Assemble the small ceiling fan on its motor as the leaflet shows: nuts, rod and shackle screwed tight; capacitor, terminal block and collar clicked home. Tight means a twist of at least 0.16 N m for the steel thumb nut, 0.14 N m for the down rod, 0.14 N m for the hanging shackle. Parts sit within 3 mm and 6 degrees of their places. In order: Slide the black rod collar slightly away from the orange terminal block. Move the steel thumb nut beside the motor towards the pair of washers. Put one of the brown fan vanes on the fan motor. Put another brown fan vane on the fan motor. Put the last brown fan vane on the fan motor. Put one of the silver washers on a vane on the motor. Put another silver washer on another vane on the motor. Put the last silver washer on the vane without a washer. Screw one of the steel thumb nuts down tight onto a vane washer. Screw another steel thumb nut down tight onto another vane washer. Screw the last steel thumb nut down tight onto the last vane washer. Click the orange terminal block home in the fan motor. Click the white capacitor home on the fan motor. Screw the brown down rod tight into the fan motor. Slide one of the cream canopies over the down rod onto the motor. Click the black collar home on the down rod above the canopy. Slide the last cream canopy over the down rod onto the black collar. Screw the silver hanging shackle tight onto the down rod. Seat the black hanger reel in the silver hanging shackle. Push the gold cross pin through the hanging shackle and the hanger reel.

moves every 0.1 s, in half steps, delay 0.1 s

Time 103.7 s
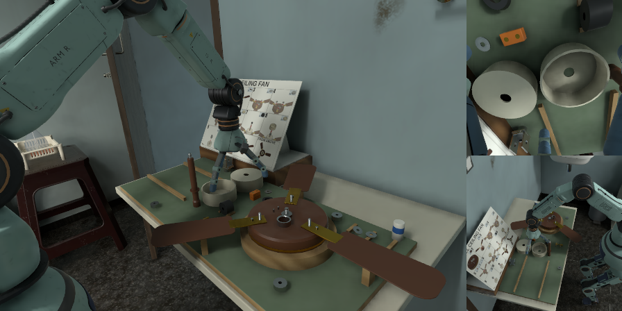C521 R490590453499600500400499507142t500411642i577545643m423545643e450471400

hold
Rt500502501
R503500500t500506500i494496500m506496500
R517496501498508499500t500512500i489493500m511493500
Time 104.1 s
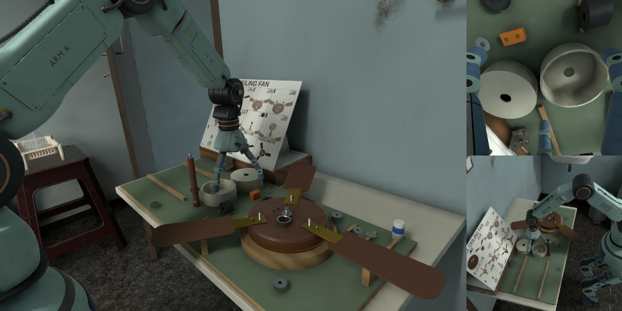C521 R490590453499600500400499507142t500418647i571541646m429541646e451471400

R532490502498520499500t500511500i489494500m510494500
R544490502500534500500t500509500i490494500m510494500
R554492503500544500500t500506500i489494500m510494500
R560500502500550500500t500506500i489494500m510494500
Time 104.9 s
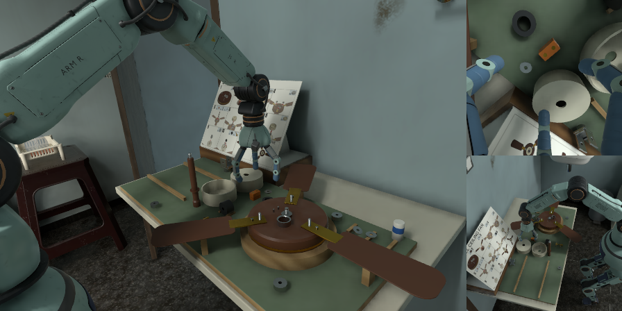C521 R510590454500600500419500558094t500439647i545526647m454526647e461482401

R532516502498522499500t500509500i490494500m510494500
R517508501t500509500i490494500m510494500
R506502499501504498500t500509500i490494500m510494500
Rt500511500i490494500m511494500
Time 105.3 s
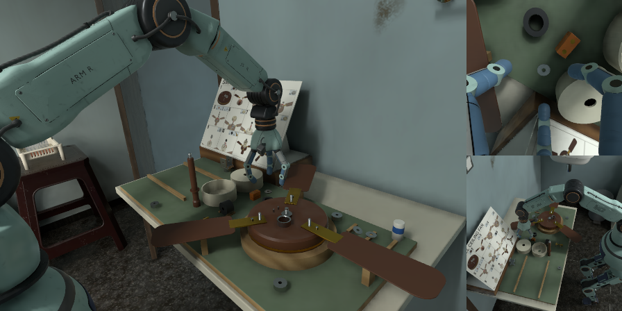C521 R516592454500600499428500569069t500450647i533519647m466520647e463486401

Rt500512500i490494500m511494500
Rt500512500i490494500m511494500
Rt500513500i490495500m510495500
Rt500513500i495497500m505497500
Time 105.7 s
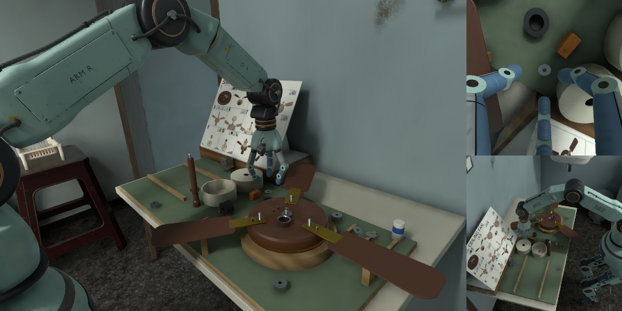C521 R516592454500600500428500569042t500464647i522513647m478513647e463485401

Rt500513500i496498500m504498500
Rt500502499i497498499m503498499
Rt500504498i492495497m508495497
Rt500502499i498499499m502499499
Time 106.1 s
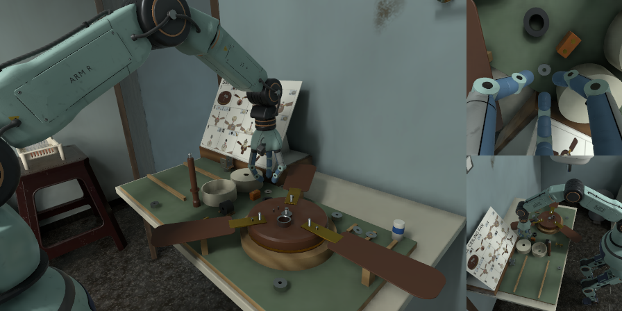C521 R516592454500600500428500569026t500475647i517510646m484510646e463485401

Rt500507499i496498498m504497498
Rt500506499i497498498m503498498
Rt500502501i503502502m497502502
Rt500499501i501500501m499501501
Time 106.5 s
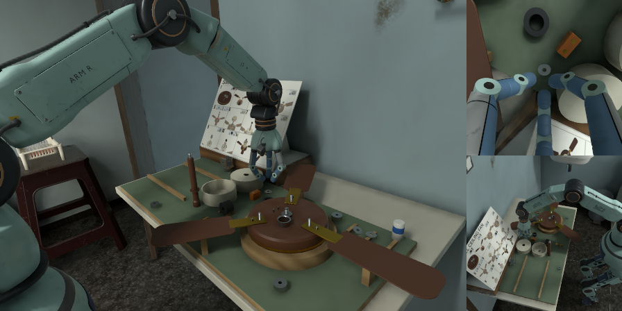C521 R516592454500600500428500569014t500482645i512507644m488507644e463485401

Rt500499501i505503502m495503502
hold
hold
R500516500500502500500
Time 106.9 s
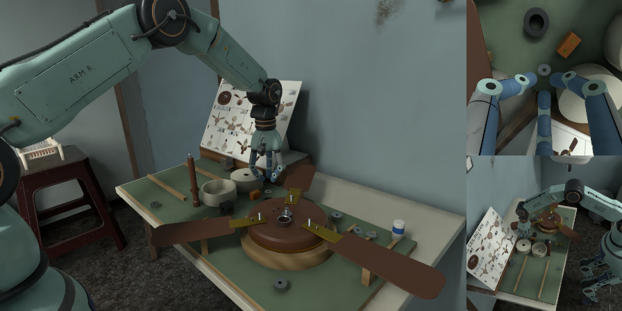C521 R516592454500600500428500569022t500481646i517510646m484509646e463485401

R498532499500506500500
R498536499
R498532499
R500526500
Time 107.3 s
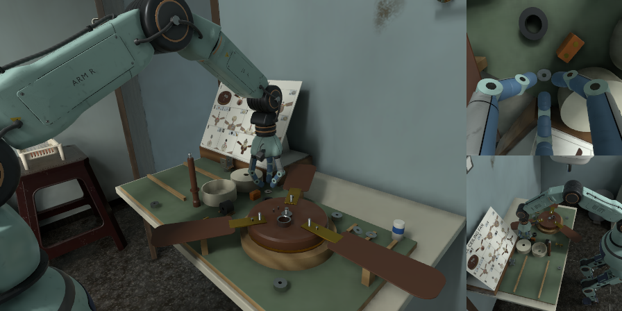C521 R516598454500600500430500571023t500481646i517510646m483510646e465489403

R500520500
R500512500
hold
hold
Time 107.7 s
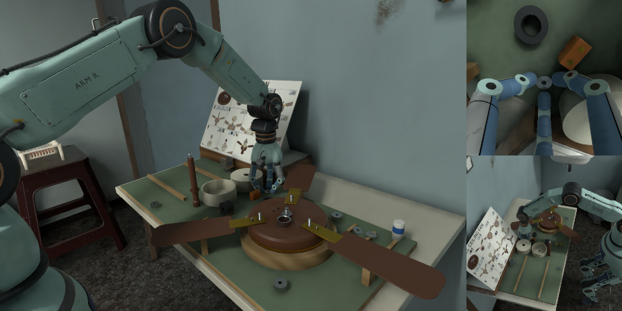C521 R516602454500600500430500571023t500481646i517510646m483510646e465491403

hold
hold
R500502500
R500504500
Rm500500501
R500500500
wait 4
Rm499500500
Rt500504500i496498500m505497500
R501502498499502502500
Rt500504500
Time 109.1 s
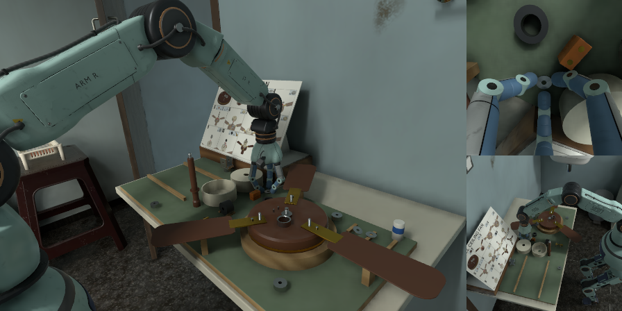C521 R516602454500600500430500572018t500483646i515509646m485509647e465491403

Rt500504500i496498500m506496499
Rt500504500i496498500m506496499
Rt500504500i496498500m506496499
Rt500504500i496497500m505497499
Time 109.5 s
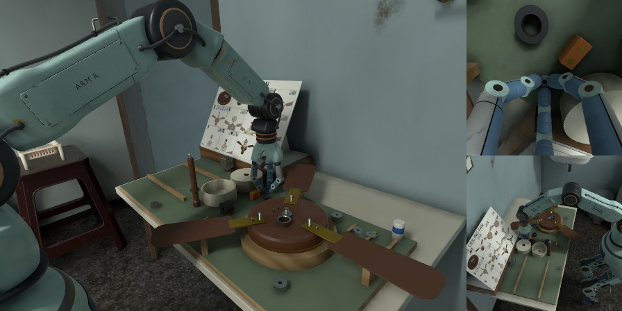C521 R516602454500600500430500572009t500488646i511507647m490506647e465491403

Rt500504500i501500500m505497499
Rt500504500i501500499m505497499
R500504500t500502499i496497498m504498498
Rt500505497i491495496m508495495
R498504499498498499500
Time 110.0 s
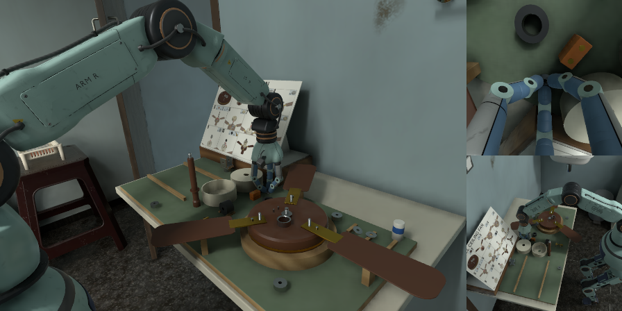C521 R516602454500600500430500572006t500490647i512506647m491505647e465491403

hold
R500502500500500500500
hold
hold
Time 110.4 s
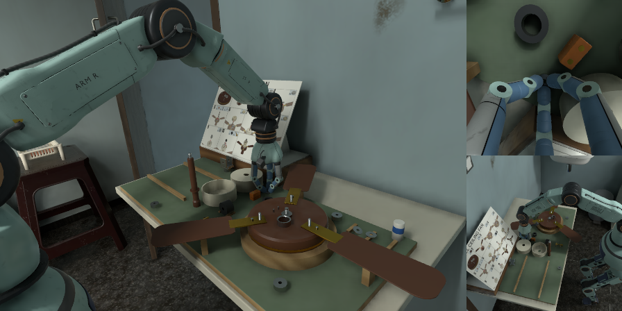C521 R516602454500600500430500571006t500489647i511506647m491505647e465491403

R501500498
R501496498
R500490500
R500486500
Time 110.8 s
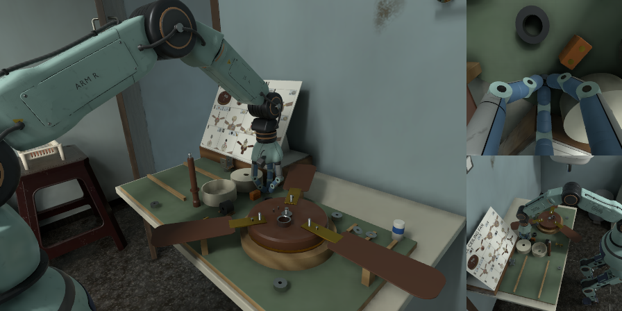C521 R516601454500600500430500571006t500489647i511506647m491505647e465490403

R500484500
R500484500
hold
hold
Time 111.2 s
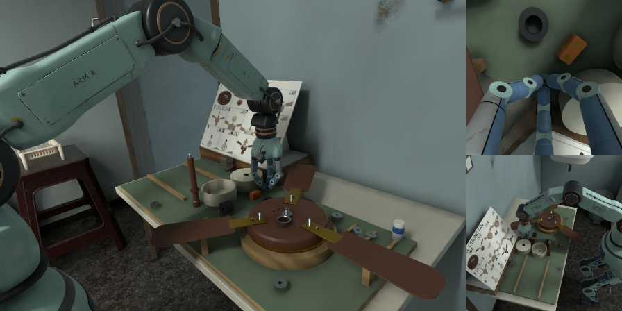C521 R516598454500600500430500571006t500489647i511506647m491505647e464488402

R500500500
hold
R500494500
R502472491501496498500
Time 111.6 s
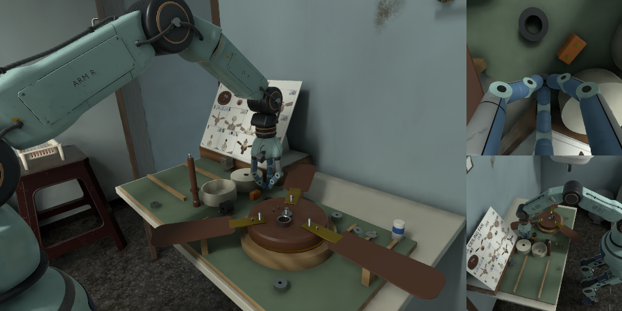C521 R516597454500600500430500571006t500489647i511507647m491505647e464488402

R505448478501488498500
R513438449500478500500
R520438418499468502500
R526444398499458502500
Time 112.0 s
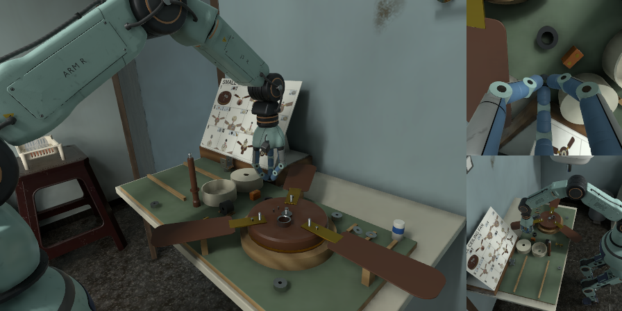C521 R519585444501600500420500560006t500489647i511507647m491505647e463477395

R525452389499454502500
R525470392499458502500
R524486396500462500500
R521504417500472500500
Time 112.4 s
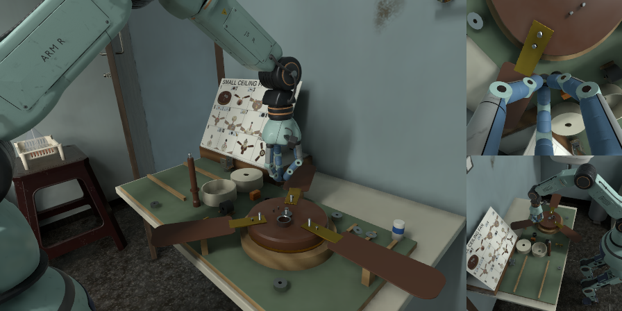C521 R524578420500600501405500532006t500489647i511506647m491505647e462467383

R516512439499482502500
R508510468
R502504488
R500500500498500499500
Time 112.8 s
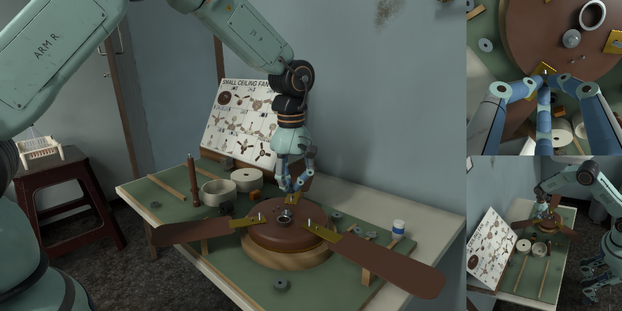C521 R526580412500600500403500524006t500489647i511506647m491505647e464466379

hold
hold
R500502500
R500506500
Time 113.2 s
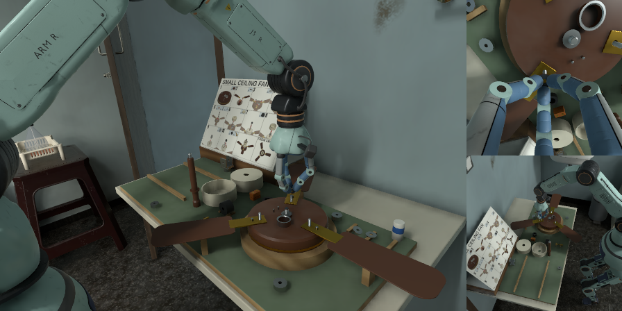C521 R526580412500600500403500524006t500489647i511506647m491505647e464466380

R500508500
R500510500
R500510500
R500510500
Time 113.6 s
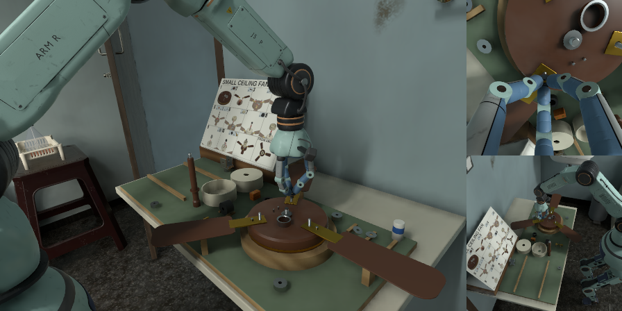C521 R526582412500600500403500524006t500489647i511506647m491505647e465467380

R500510500
R500510500
R500510500
R500510500
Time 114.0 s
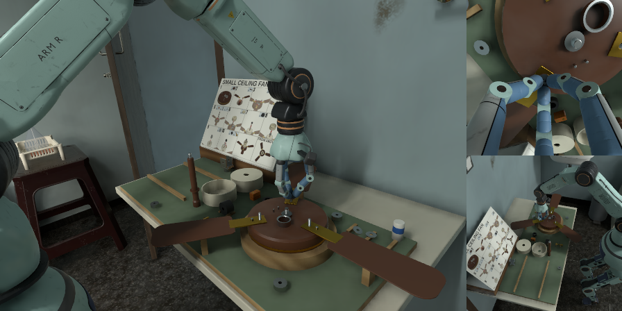C521 R526585412500600500403500524006t500489647i511506647m491505647e465468380

R500510500
R500510500
R500510500
hold
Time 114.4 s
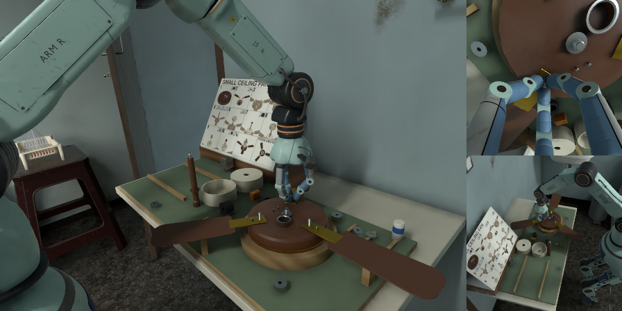C521 R526586412500600500403500524006t500489647i511506647m491505647e466469381

R500502500
R500500500
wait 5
Rt500505497i493496496m507496496
Rt500500498i497498497m502499497
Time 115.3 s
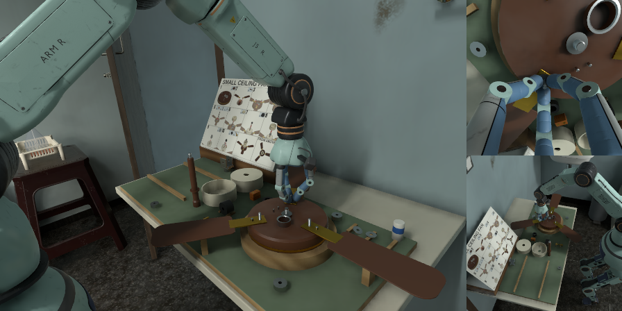C521 R526586412500600500403500524006t500489647i511506647m491505647e466469381

Rt500495499i503502499m496503499
Rt500493500i505503500m494505500
Rt500493501i506503501m493505501
Rt500496501i504502501m496503501
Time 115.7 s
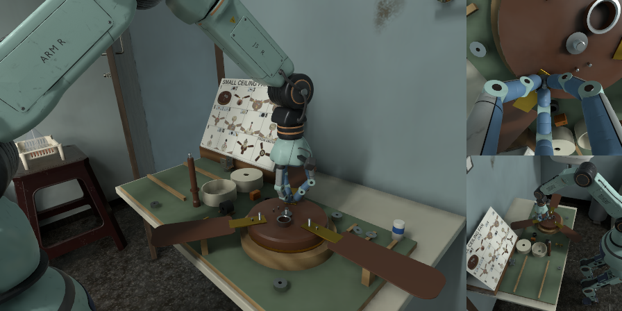C521 R526586412500600500403500524015t500484646i514508646m487508646e466469381

R500496500
R500478500
R500460500
R501468498502500501500
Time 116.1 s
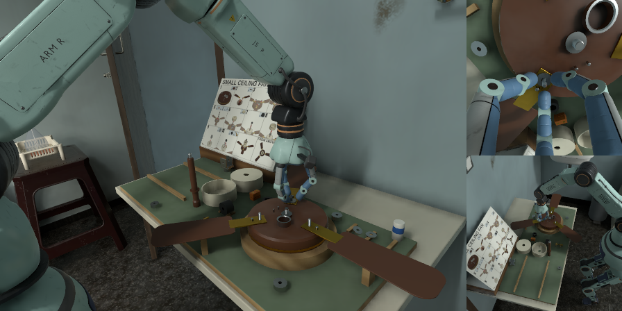C521 R526583412500600500403500524021t500481647i516509647m484509647e465467380

hold
R500500500
hold
Rm499500500
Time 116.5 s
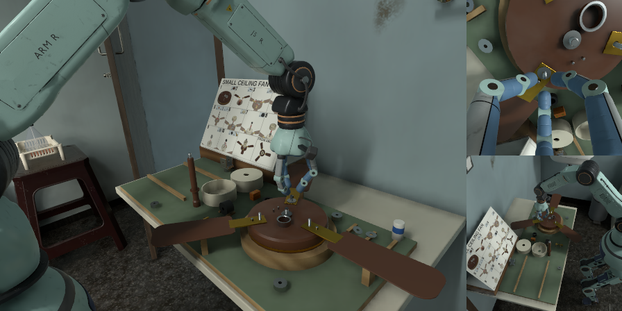C521 R526580412500600501403499524021t500481647i516509647m484509647e464466379

Rt500491503i508505503m492504503
Rt500471506i525515506m474515506
Rt500450503i543525503m457525503
Rt500449498i546527497m453527497
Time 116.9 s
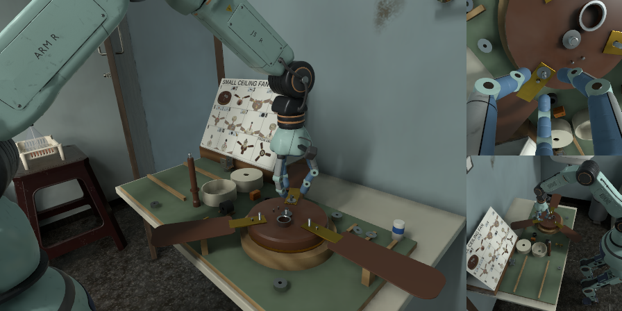C521 R526580412500600501403499524072t500454653i537522653m463522653e464466379

Rt500466495i534519494
Rt500481494
Rt500492497i507504497
hold
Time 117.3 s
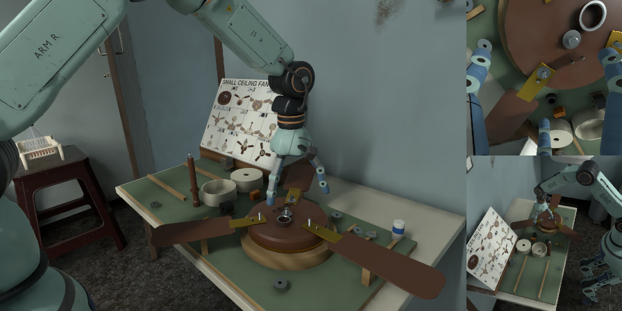C521 R526580412500600501403499524142t500418647i570540647m430540647e464466379

Rt500499500
R503500500t500507501i495497500m504498500
R512494494500504500500t500514500i490494500m510495499
R523488488500510500500t500512500i490494500
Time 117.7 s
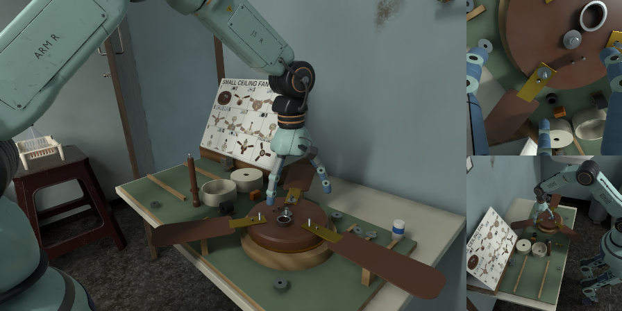C521 R527580411500600501403499525136t500424647i566538647m434538647e465467379

R532484482500514500500t500509499i491495499m508495499
R542480480500520500500t500506500i491495500m509494500
R550480476500524500500t500505500i491495500m510494500
R555480473498530499500t500505500i490494500m510494500
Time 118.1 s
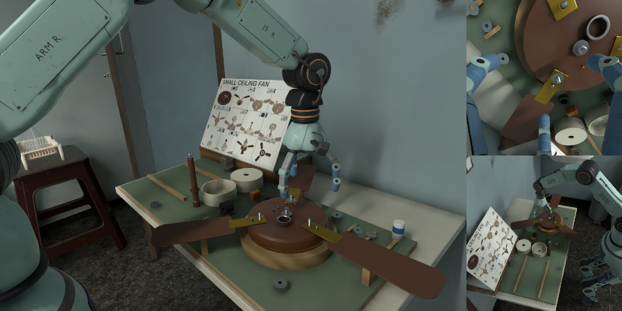C521 R536576407499600501408499538111t500434647i554531647m446531647e468469377

R561482469498534499500t500506500i490495500m510494500
R564482469500538500500t500507500i490495500m510494500
R565488467500540500500t500508500i490494500m510494500
R568494467498542499500t500509500i490494497m510494496
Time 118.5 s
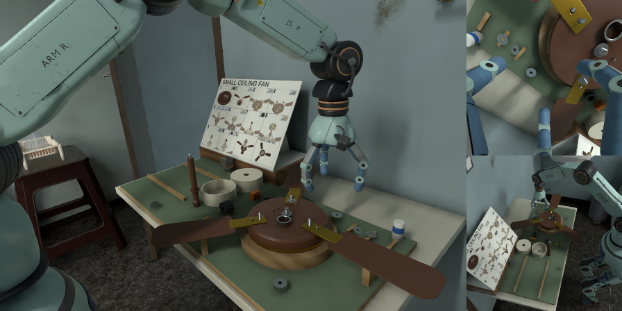C521 R550572400499600501422499563088t500442647i543525647m458524647e475475373

R564504469498540499500t500509500i490494493m510494492
R562516471501540498500t500509500i490494489m512493487
R555534473501540498500t500509498i490494488m510494489
R543550478498538499500t500512492i491494492m510495493
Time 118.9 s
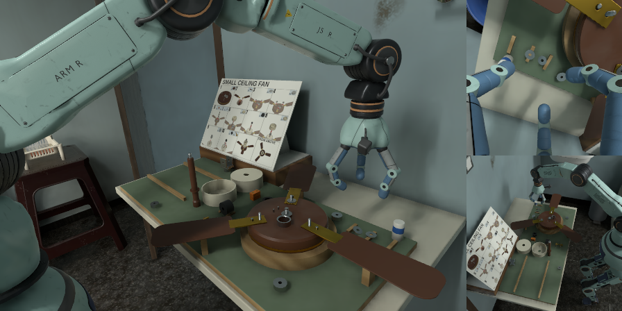C521 R563576394500600501445499583059t500454647i529517636m472516635e484486370

R528558487498534499500t500512489i491495496m508495498
R516560493501530498500t500512488i493496499m505497500
R507554495501522498500t500511493m504498500
R501546498498518499500t500508496
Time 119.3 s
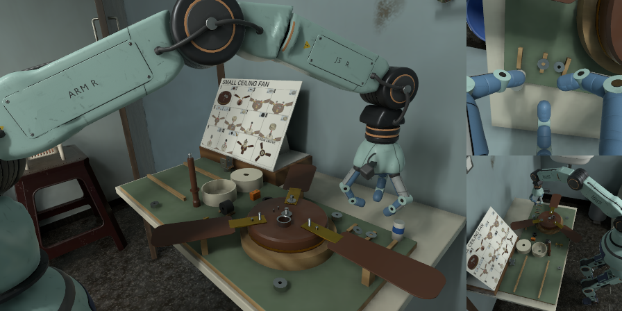C521 R567588391500600501464499593036t500469634i521512633m479512633e488495370

R500538500498514499500t500506499
R502528501501508498500t500505499
R500516500500504500500t500494502i498499499m502499499
R498506499500502500500t500503500i499500500m500499500
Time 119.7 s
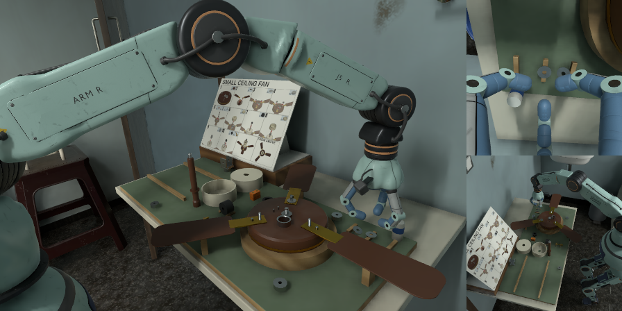C521 R567594392500600500471500596031t500474633i520511632m481511633e490499370

Rt500503500i500500501m499500500
Ri501500501
R500502500i501500500m500501500
R498516499
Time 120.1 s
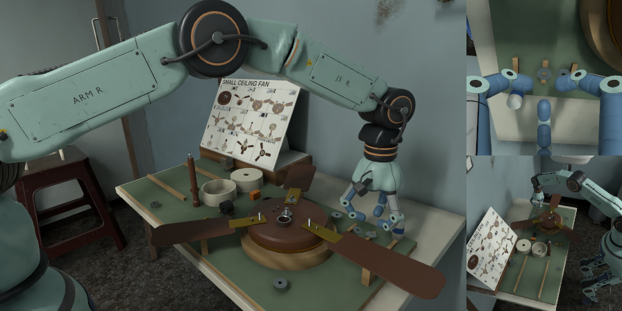C521 R567594392500600500472500596029t500477633i520511633m480511632e490498370

R498528499
R498534499
R500532500
R498528499
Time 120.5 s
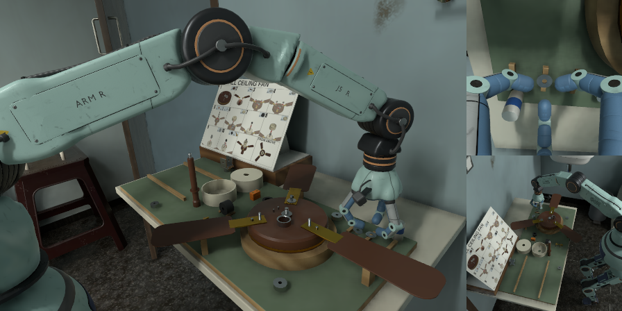C521 R567601391500600500472500596029t500477633i520511633m480512632e491502371

R500520500
R500512500
R500504500
hold
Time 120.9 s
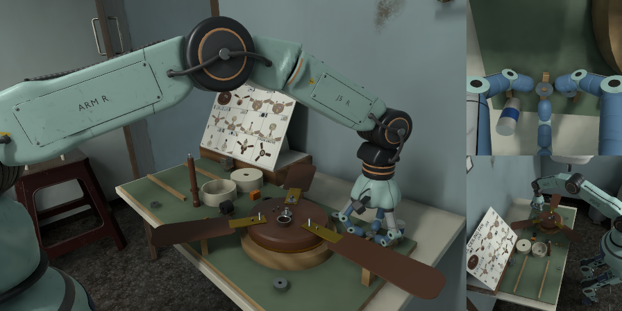C521 R567604391500600500472500596029t500477633i520511633m481512632e491503371

hold
hold
R500502500
Rm499499501
R500504500
hold
R500500500
hold
hold
Rm499500501
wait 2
Rt500505500i496498500m504498501
Rm504498500
R500500500499500502500t500505500i496498500m504498500
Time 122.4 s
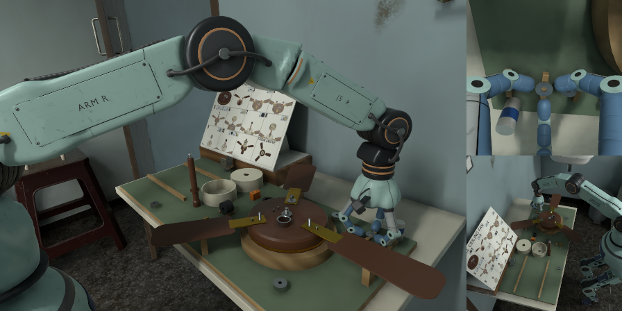C521 R567604391500600500472500596023t500481633i518510633m483510633e491503371

Rt500504500i496498500m504497500
Rt500504500i496498500m504498500
Rt500504500i496498500m504498500
Rt500504500i496497500m504498500
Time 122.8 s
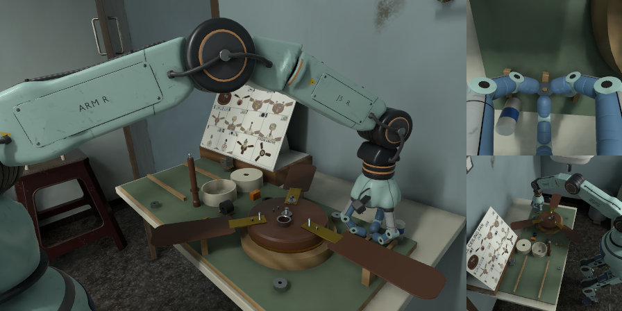C521 R567604391500600500472500596016t500485633i514508633m486508633e491504371

R498496499t500501498i497498498m503499498
R493476499500504500500t500502497i495497496m505497496
R484454500501508498500
R459438503501514498500
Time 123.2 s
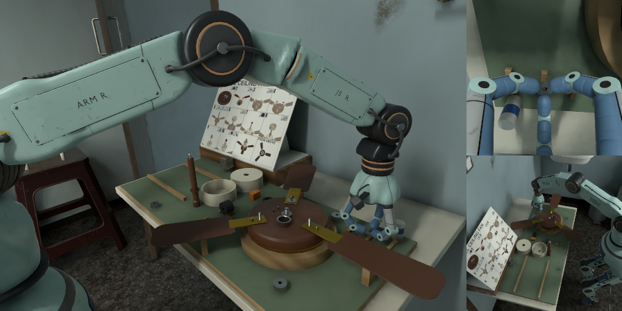C521 R565599391500600500474500597015t500484633i514508633m486507633e489498371

R433434503500522500500
R414438505499528502500
R400444507499532502500
R391458507499534502500
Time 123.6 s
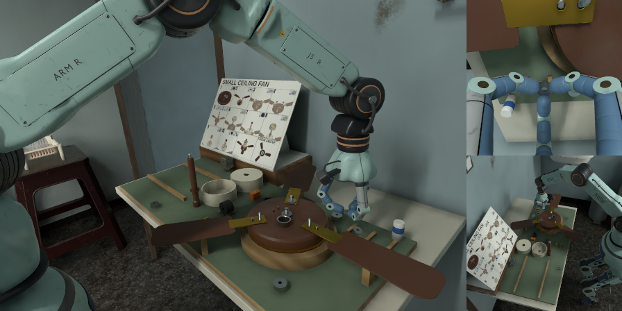C521 R548586392501600500494500600015t500484633i514508633m486507633e477476371

R388470505499536502500
R385482505499536502500
R387492506500534503500
R394500507500528503500
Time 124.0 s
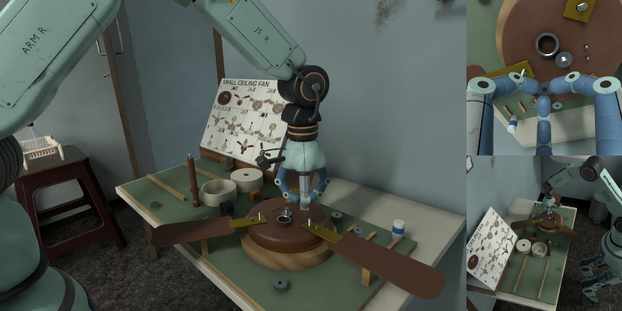C521 R524581393501600500520500598015t500484633i514508633m486507633e462460372

R404504505499524502500
R425510504499518502500
R449514503500510503500
R474512500500504503500
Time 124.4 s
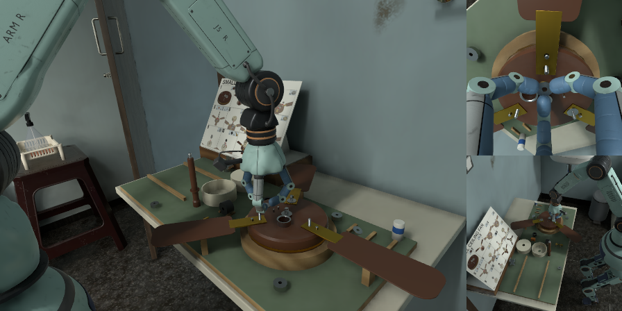C521 R507583394501600500533500594015t500484633i514508633m486507633e454455372

R492504501
hold
hold
hold
R500504500
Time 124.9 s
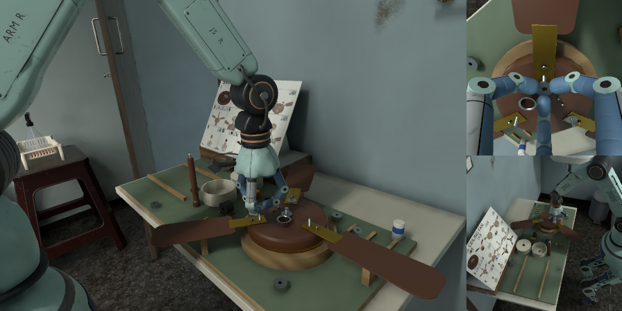C521 R506584394500600500533500594015t500484633i514508633m486507633e454455372

R500508500
R500510500
R500508500
R500508500
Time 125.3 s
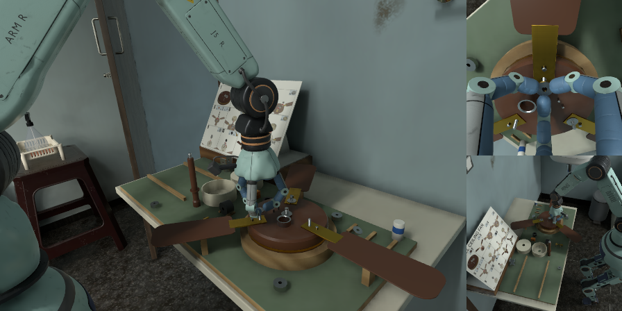C521 R506586394500600500533500594015t500484633i514508633m486507633e455456373

R500510500
R500512500
R500510500
R500510500
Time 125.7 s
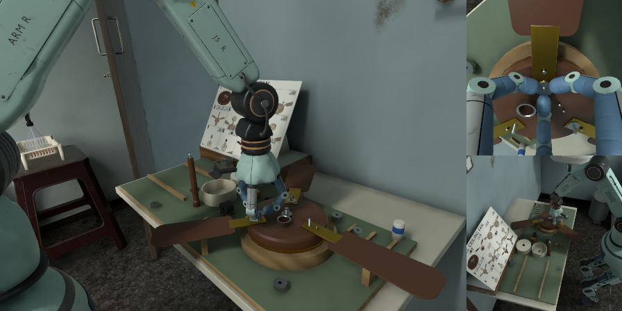C521 R506588394500600500533500594015t500484633i514508633m486507633e456457373

R500510500
R500510500
R500510500
hold
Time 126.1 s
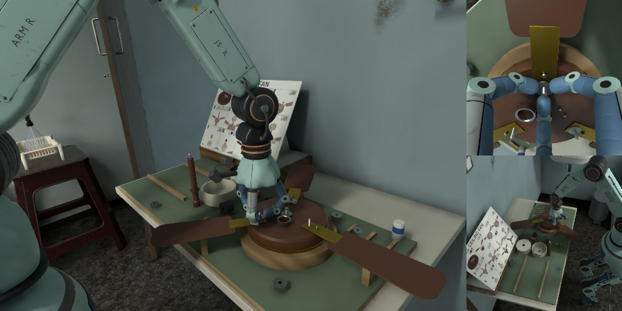C521 R506590394500600500533500594015t500484633i514508633m486507633e457458374

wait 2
Rt500501499i497499498m503499498
Rt500501500i499500500m501500500
Rt500498500i502501500m498501500
Rt500495500i504502500m496502500
